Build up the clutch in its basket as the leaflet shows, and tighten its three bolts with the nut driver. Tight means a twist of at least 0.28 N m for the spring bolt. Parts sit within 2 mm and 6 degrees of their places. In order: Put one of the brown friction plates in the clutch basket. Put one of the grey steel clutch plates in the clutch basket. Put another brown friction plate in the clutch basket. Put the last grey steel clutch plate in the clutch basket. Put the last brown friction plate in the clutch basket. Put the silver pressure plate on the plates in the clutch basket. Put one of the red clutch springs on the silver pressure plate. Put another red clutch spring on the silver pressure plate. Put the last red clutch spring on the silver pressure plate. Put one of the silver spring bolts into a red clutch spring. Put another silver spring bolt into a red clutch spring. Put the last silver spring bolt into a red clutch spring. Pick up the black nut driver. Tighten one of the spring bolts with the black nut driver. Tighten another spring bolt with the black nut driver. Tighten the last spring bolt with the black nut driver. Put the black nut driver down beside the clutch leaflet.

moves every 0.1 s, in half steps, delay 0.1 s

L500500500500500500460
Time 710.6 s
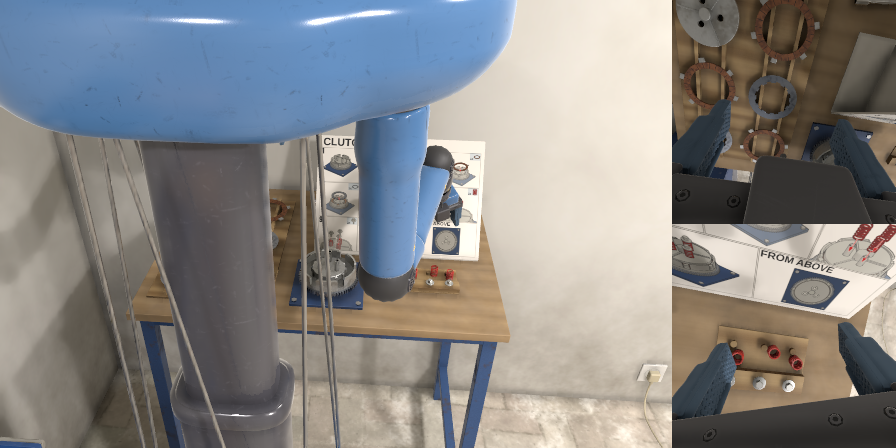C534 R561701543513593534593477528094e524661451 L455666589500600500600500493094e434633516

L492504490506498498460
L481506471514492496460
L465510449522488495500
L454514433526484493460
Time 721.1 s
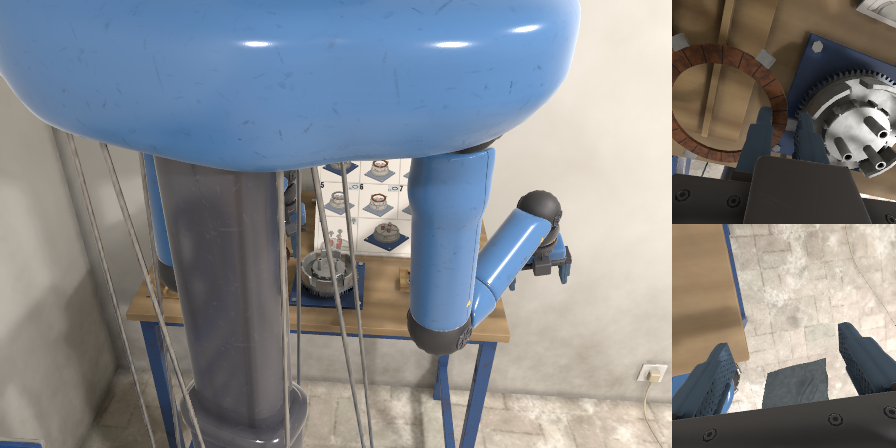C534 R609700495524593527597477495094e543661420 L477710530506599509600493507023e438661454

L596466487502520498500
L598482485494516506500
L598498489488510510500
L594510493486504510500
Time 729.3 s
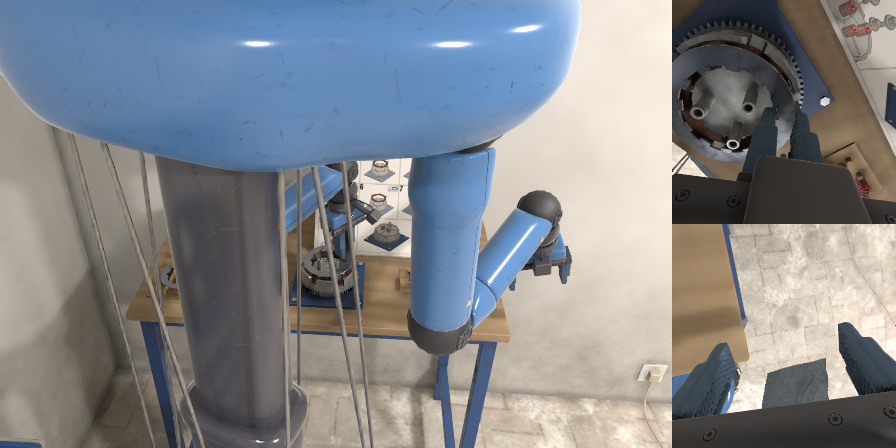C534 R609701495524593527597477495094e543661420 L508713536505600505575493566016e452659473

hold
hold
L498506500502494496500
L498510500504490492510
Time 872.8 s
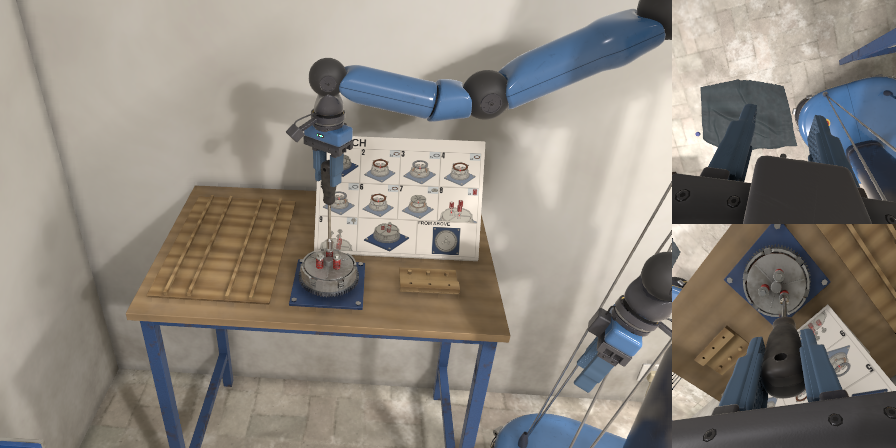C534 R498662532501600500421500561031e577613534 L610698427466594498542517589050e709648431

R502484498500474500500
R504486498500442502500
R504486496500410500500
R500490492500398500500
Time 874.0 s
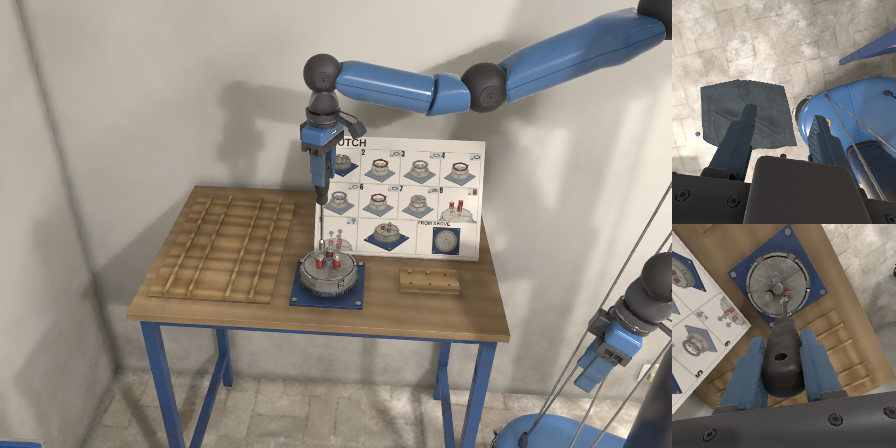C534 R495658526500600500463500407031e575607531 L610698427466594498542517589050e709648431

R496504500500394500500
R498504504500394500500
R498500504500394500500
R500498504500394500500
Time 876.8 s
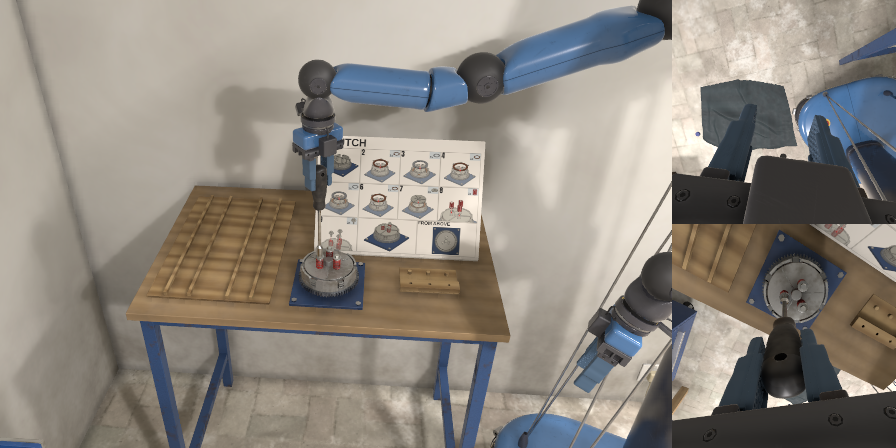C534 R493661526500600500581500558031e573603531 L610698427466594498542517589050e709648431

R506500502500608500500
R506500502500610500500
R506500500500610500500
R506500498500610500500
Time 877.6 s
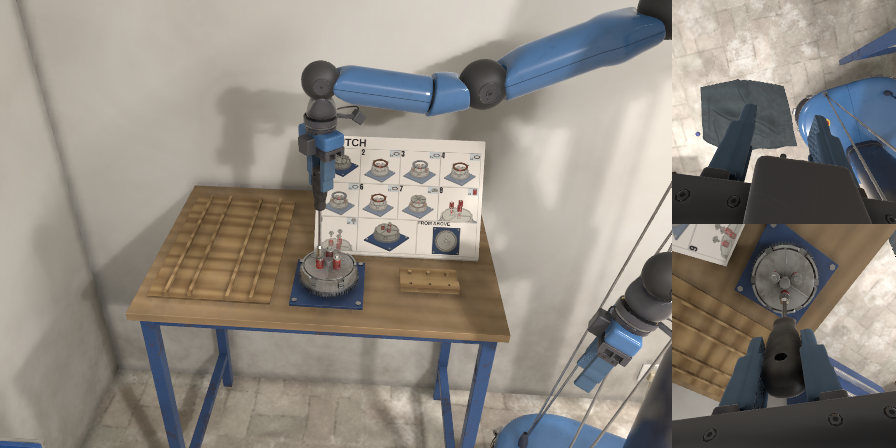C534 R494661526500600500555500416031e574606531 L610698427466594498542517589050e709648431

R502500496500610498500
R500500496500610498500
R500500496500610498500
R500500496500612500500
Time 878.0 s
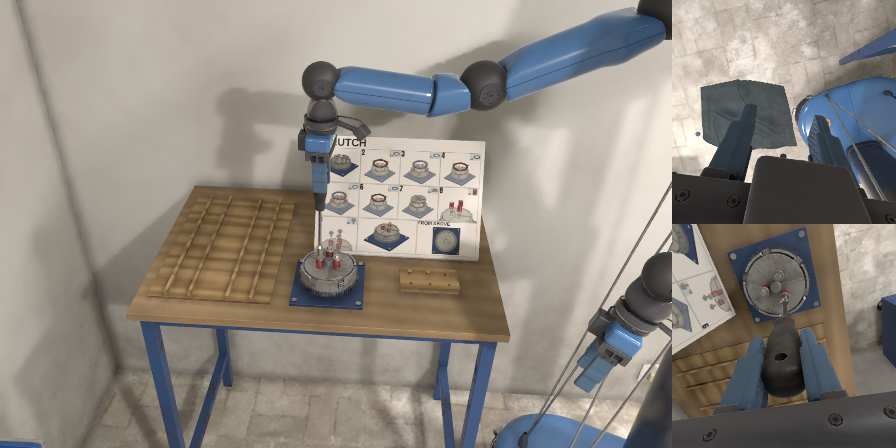C534 R495661525500600500474500403031e574606530 L610698427466594498542517589050e709648431

R500500496500612500500
R498500498498610500500
R498500498498610500500
R496500500498610500500
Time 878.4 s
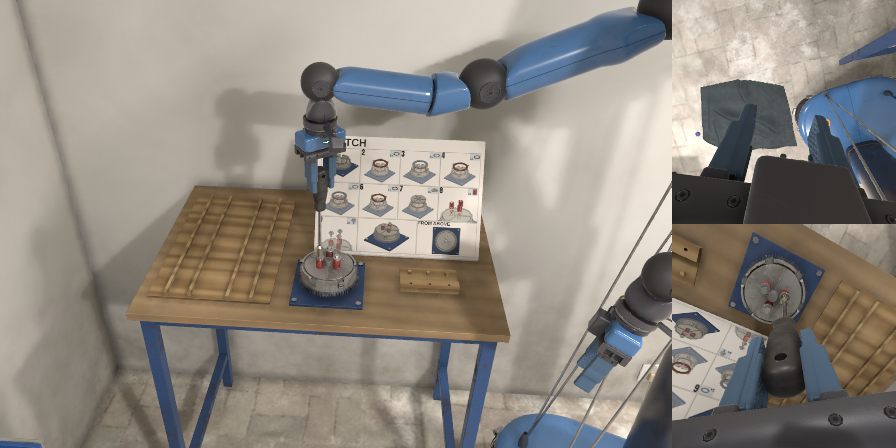C534 R494661524500600500410500456031e574605530 L610698427466594498542517589050e709648431

R496500500498612500500
R496498500498612500500
R496498500500610500500
R496498502500610500500
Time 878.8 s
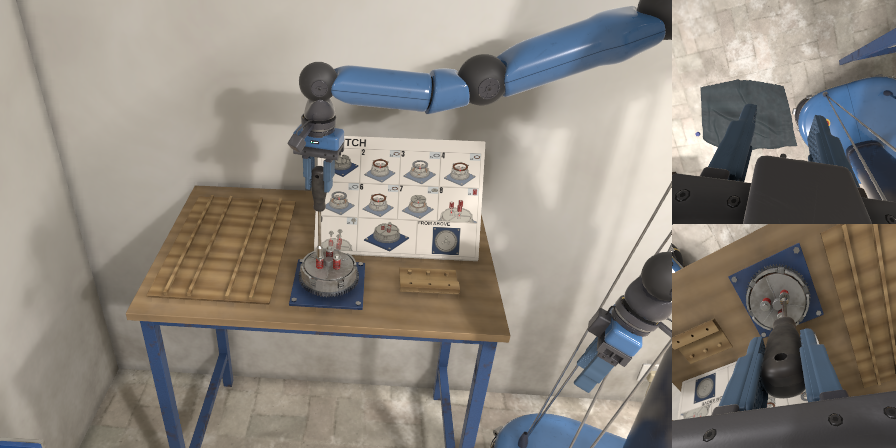C534 R493662524500600500407500538031e573603530 L610698427466594498542517589050e709648431

R498498504498610500500
R498498504498602500500
R498496500500556500500
R500492498500506500500
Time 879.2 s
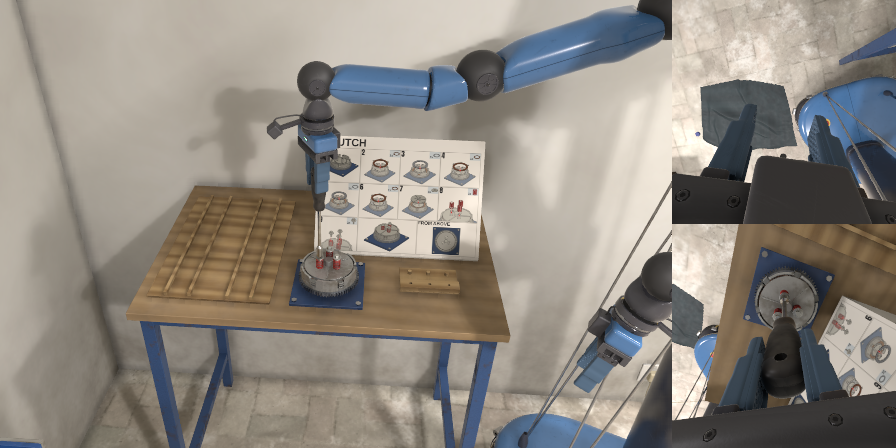C534 R492662525500600500464500593031e572601531 L610698427466594498542517589050e709648431

R500488498500484500500
R502488498500472500500
R502492498500438500500
R504498498500404500500
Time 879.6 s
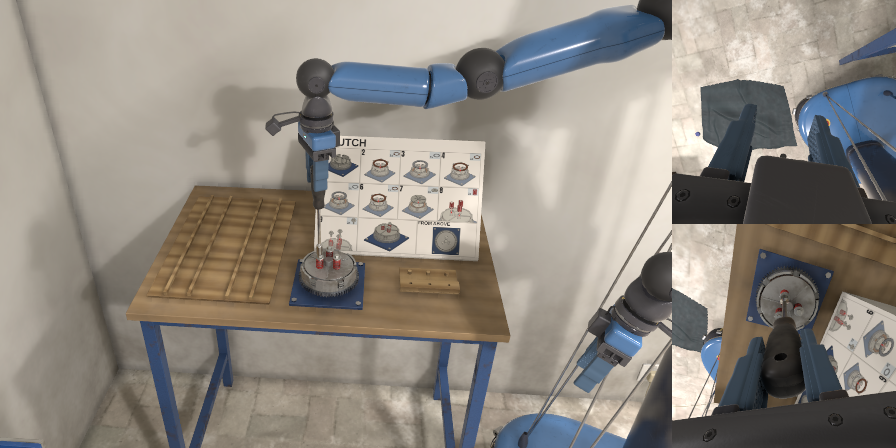C534 R492660524500600500459500591031e572600530 L610698427466594498542517589050e709648431

R504498498500390500500
R504498498500388500500
R504498498500388500500
R506500498500386500500
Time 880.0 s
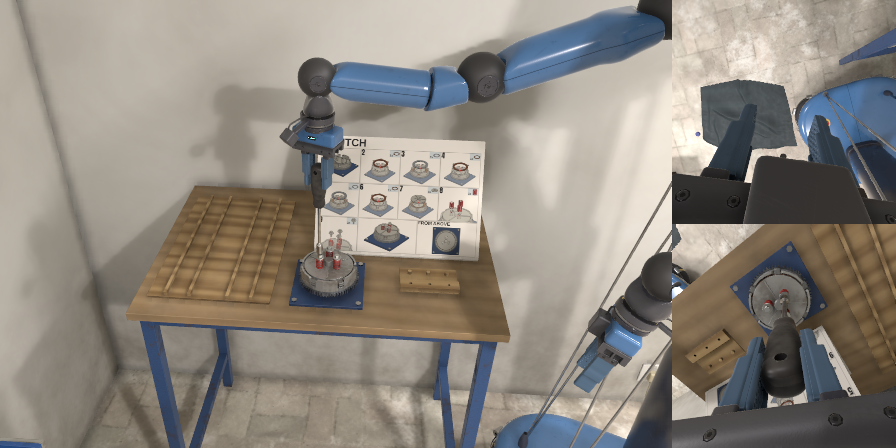C534 R493659524500600500406500535031e573602530 L610698427466594498542517589050e709648431

R508500500500386498500
R506498502500388498500
R504496502500388500500
R504498504500386500500
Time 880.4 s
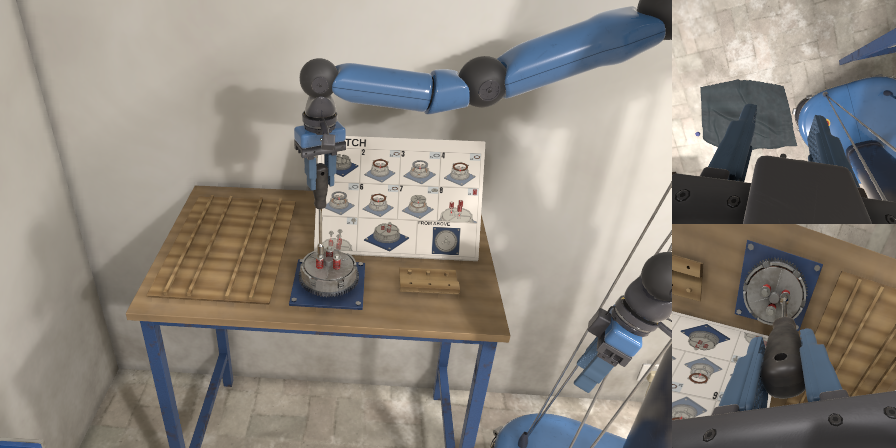C534 R494660524501600500413501451031e574604530 L610698427466594498542517589050e709648431

R504500504500386500500
R504500504500388500500
R502500504500388498500
R500498506500386500500
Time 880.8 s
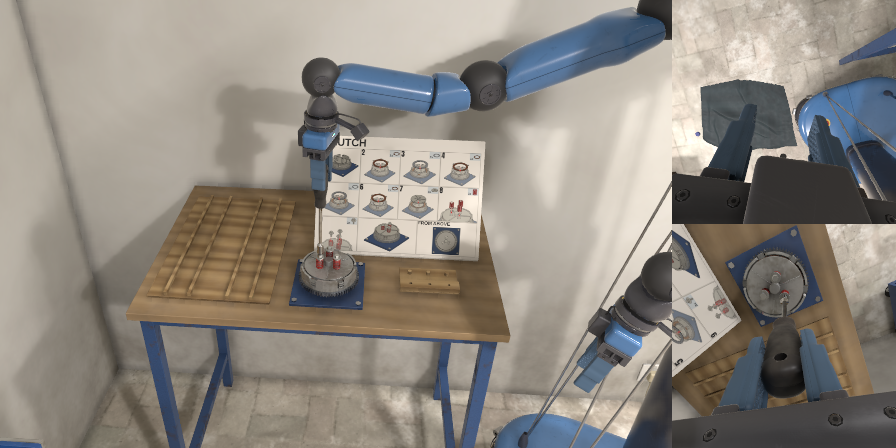C534 R495660525500600500481500402031e575607531 L610698427466594498542517589050e709648431

R500496506500386500500
R500500504500386500500
R496498502500386500500
R496498502500386500500
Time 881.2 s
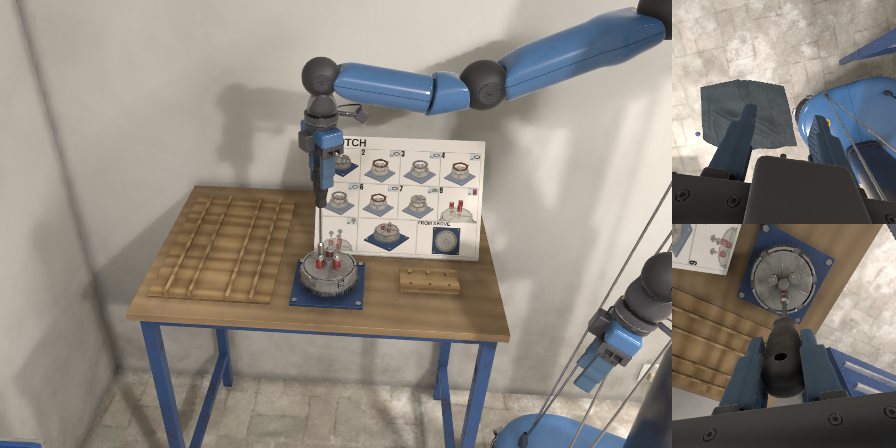C534 R495660526500600500562500422031e574606531 L610698427466594498542517589050e709648431

R496498502500386500500
R496498502500388500500
R496498500500388500500
R496498500500386500500
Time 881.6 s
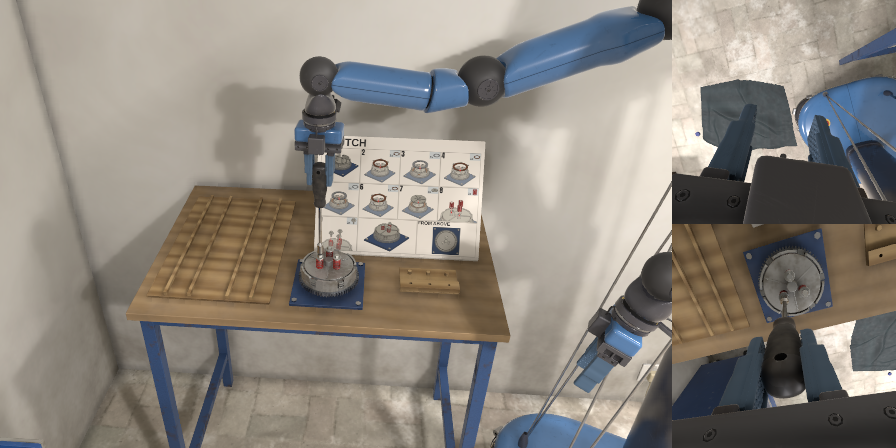C534 R494660526500600500600500496031e573604531 L610698427466594498542517589050e709648431

R496498498500386500500
R496498496500394500500
R498498498500434502500
hold
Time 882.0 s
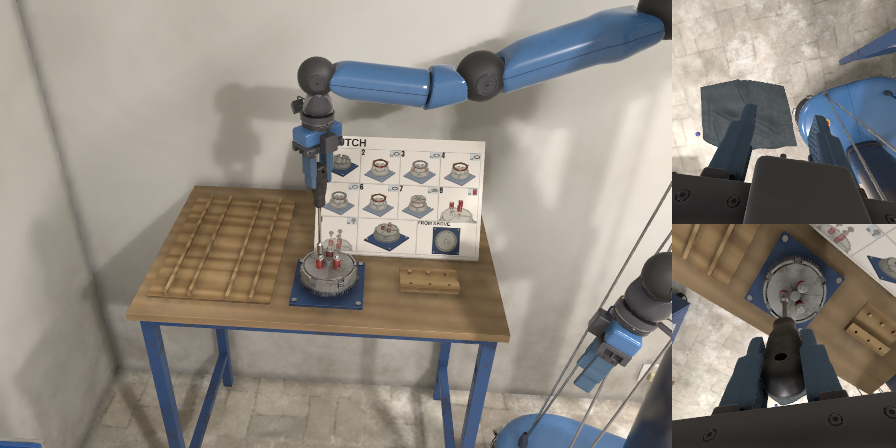C534 R493660526500600500569500572031e572601531 L610698427466594498542517589050e709648431

hold
R500498500500500500500
hold
hold
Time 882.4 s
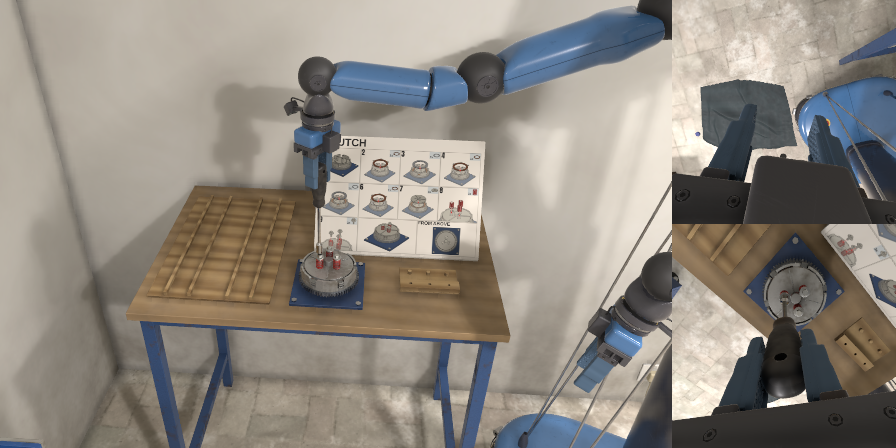C534 R493660526499600500561500579031e573602531 L610698427466594498542517589050e709648431

R502504498
R502510498
R502508500500506498500
R502504500500510498500
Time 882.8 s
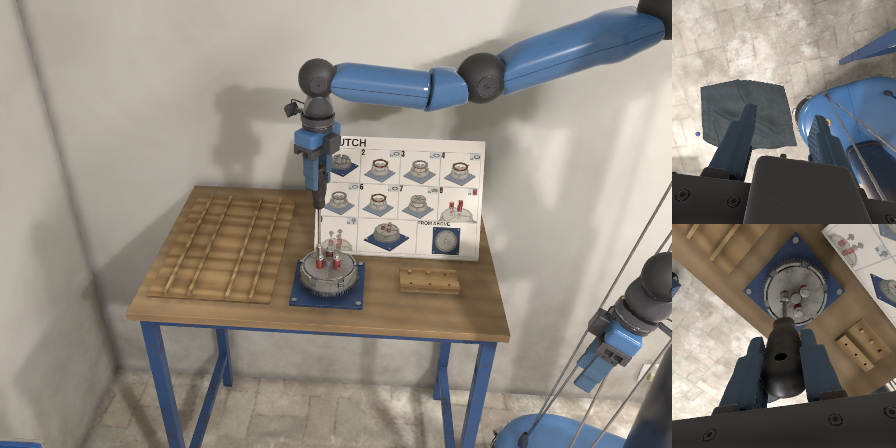C534 R493661526499600500561500579031e573603531 L610698427466594498542517589050e709648431

R500502500
R502500500500502500500
hold
hold
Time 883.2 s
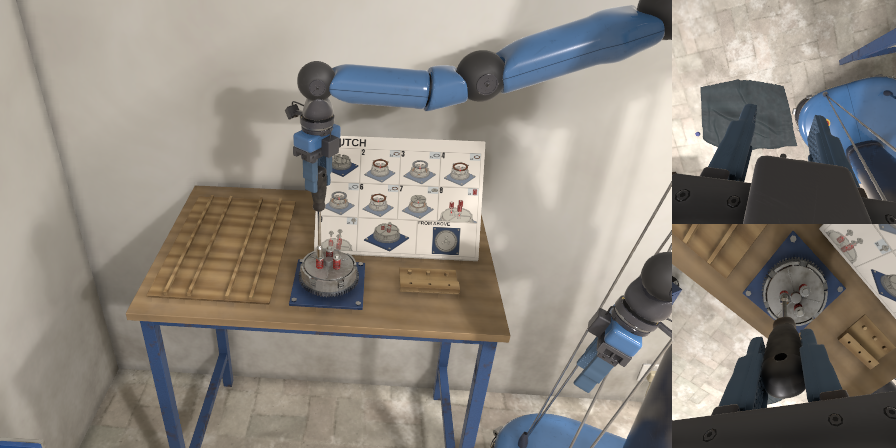C534 R493662526500600500565500576031e573602531 L610698427466594498542517589050e709648431

R502498502500550500500
R504498502500598500500
R506498502500614500500
R506498502500616500500
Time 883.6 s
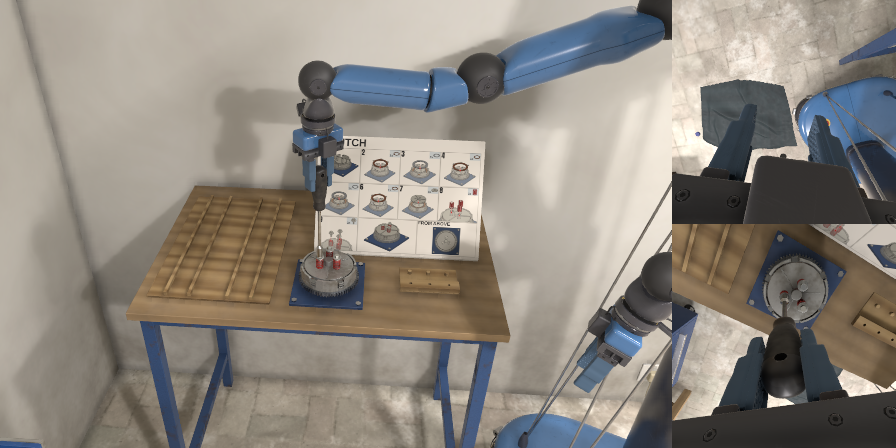C534 R493662526500600500588500548031e573603531 L610698427466594498542517589050e709648431

R506498500500616500500
R506498498500614500500
R506498498500614500500
R506498496500616498500
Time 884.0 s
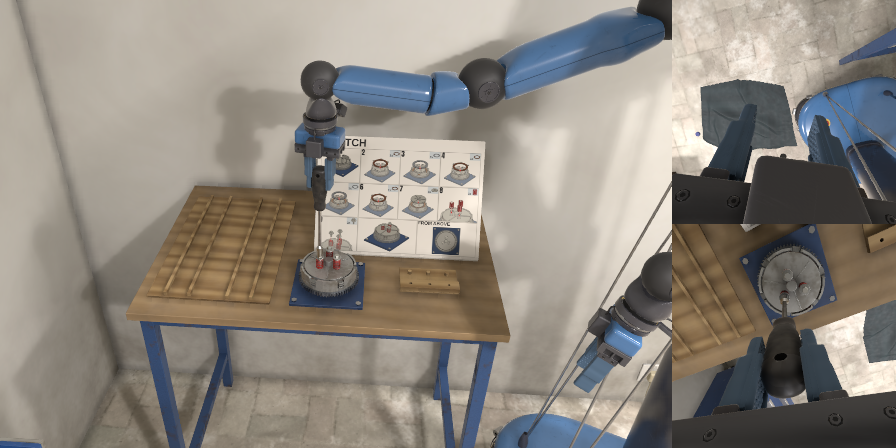C534 R494662526500600500593500463031e574606531 L610698427466594498542517589050e709648431

R504500496500616498500
R504500494500616500500
R504498494500616500500
R502498496500616500500
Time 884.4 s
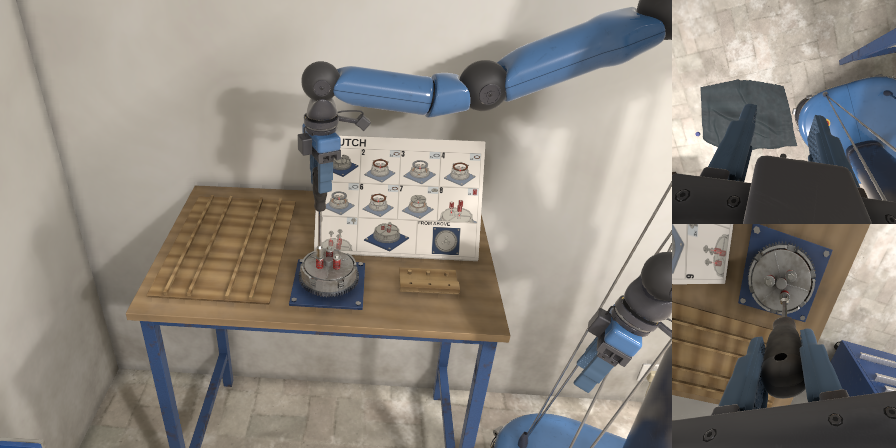C534 R495662525500600501530501405031e575607531 L610698427466594498542517589050e709648431

R500498496498616498500
R500498496498616498500
R500498496498616500500
R500498496500616500500
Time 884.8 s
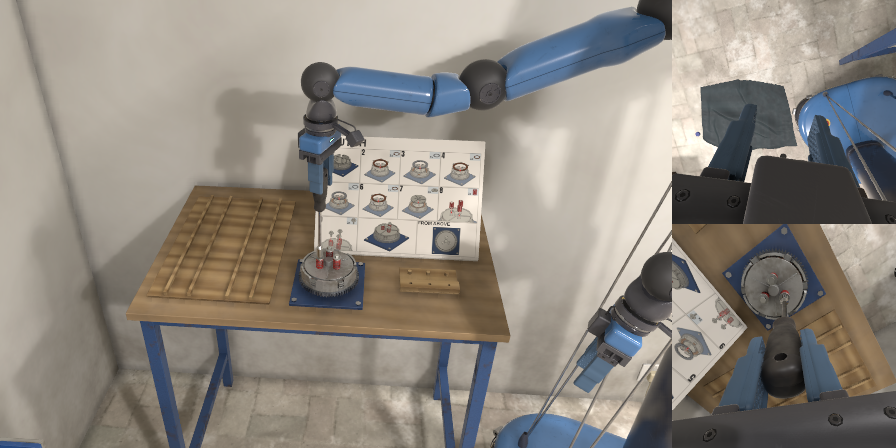C534 R494662524500600500445500416031e574606530 L610698427466594498542517589050e709648431

R498498496500616498500
R498498498498616498500
R498498500498616500500
R498498500498616500500
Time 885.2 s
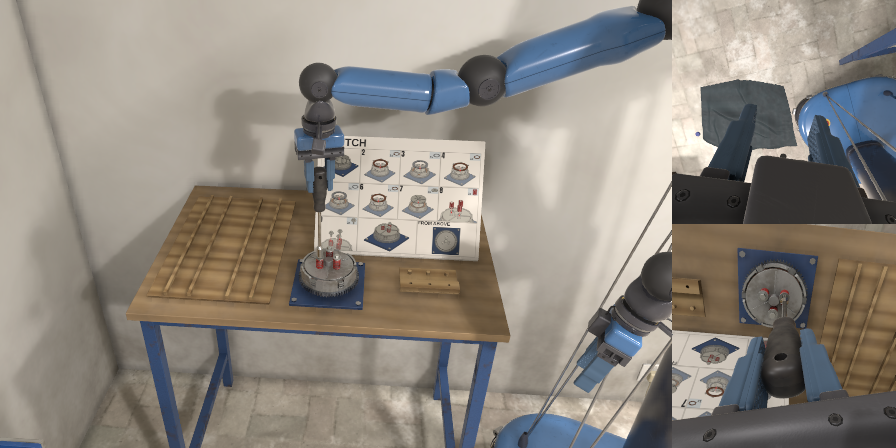C534 R494662524500600501401500490031e573603530 L610698427466594498542517589050e709648431

R498498500498616500500
R498498502500616500500
R498498502500616500500
R498498504498606500500
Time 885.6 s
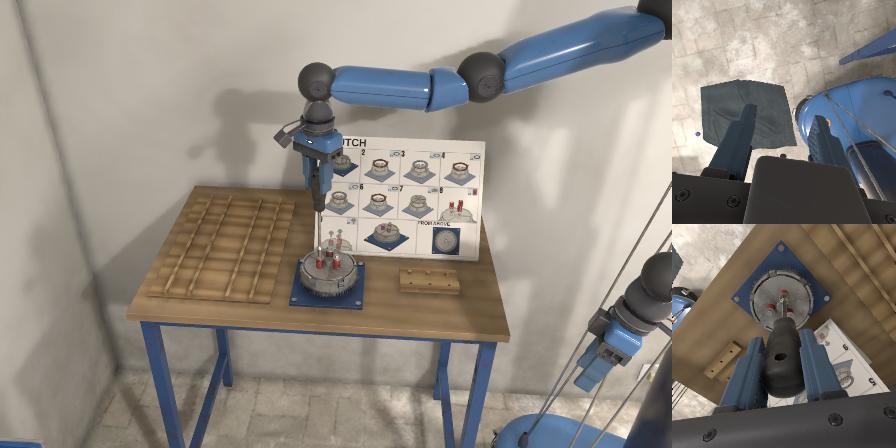C534 R493662524500600500429500570031e573602530 L610698427466594498542517589050e709648431

R500496502498558500500
R500492500500508500500
R500488498500484500500
R502486498500472500500
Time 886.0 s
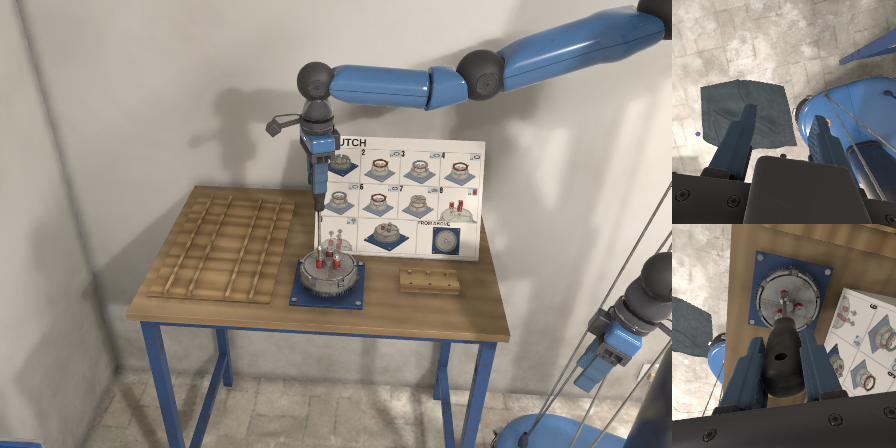C534 R492661525500600500468500595031e572601530 L610698427466594498542517589050e709648431

R504492496500440500500
R504498496500406500500
R504500498500390500500
R504498498500386500500
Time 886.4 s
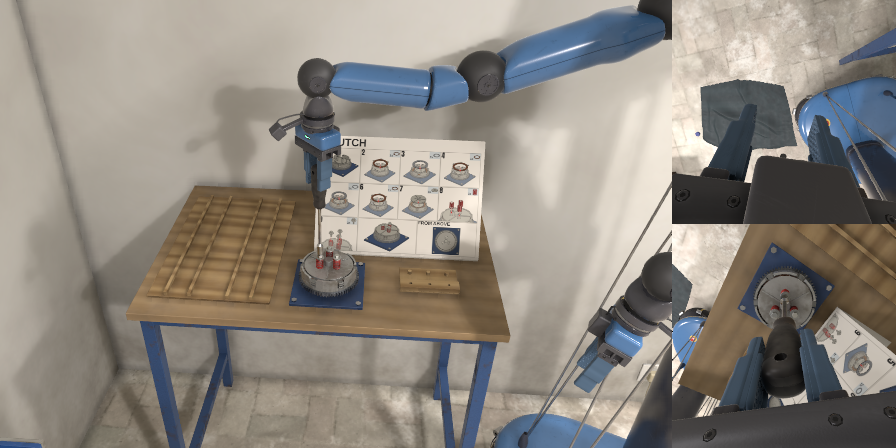C534 R493660524500600500429500571031e573602530 L610698427466594498542517589050e709648431

R504498498500388500500
R506500498500388498500
R506500500500386498500
R506498502500386500500
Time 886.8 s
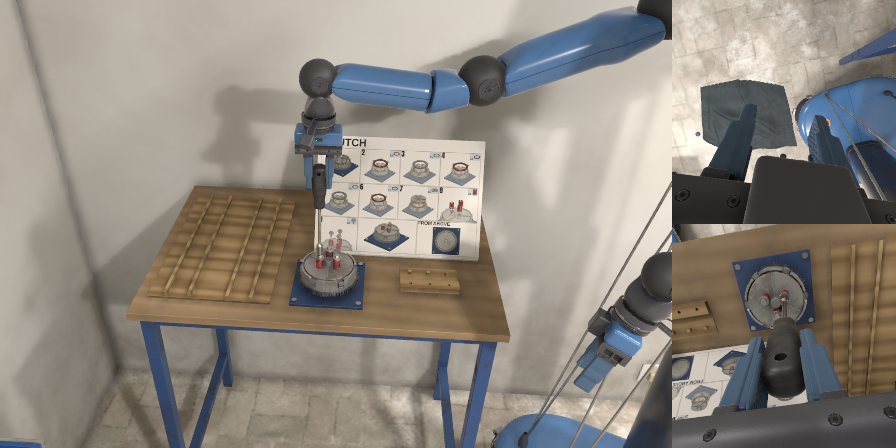C534 R494660523500600500400500493031e573604530 L610698427466594498542517589050e709648431

R506498504500386500500
R504498504500386500500
R504498504500388500500
R504500504500388498500
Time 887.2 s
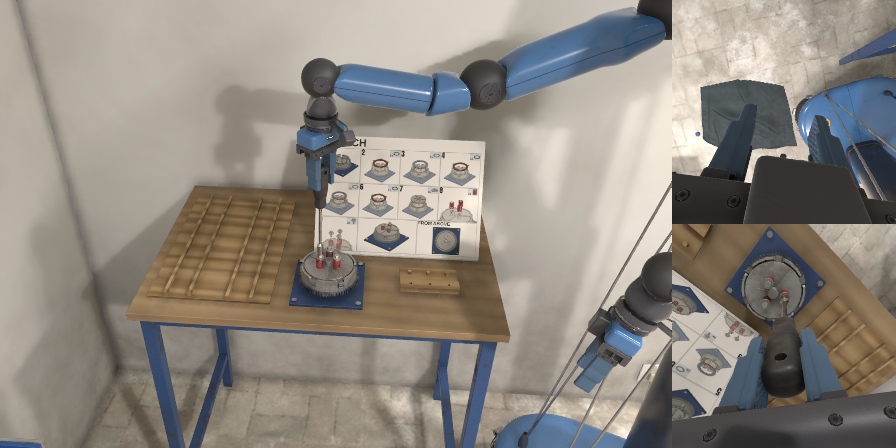C534 R495660524500600500442500419031e574606530 L610698427466594498542517589050e709648431

R502498504500386500500
R500496504500386500500
R500500504500386500500
R498498504500386500500
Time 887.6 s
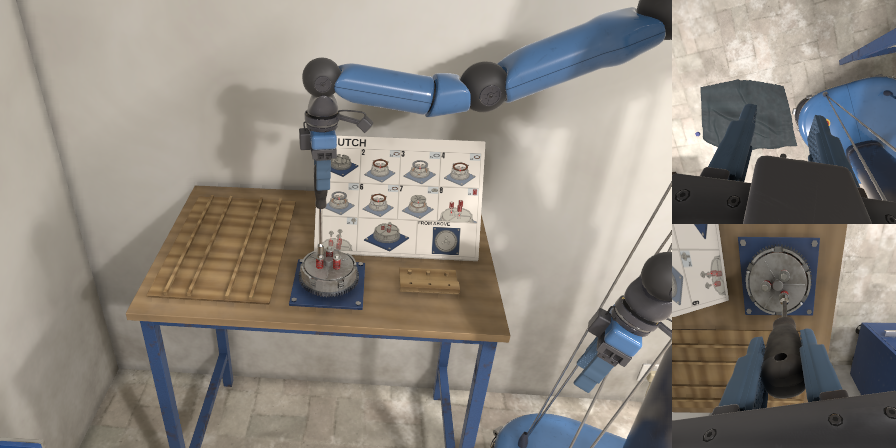C534 R495660525500600500524500403031e575607531 L610698427466594498542517589050e709648431

R496498504500386500500
R496498504500388500500
R498500502500386500500
R496498500500386500500
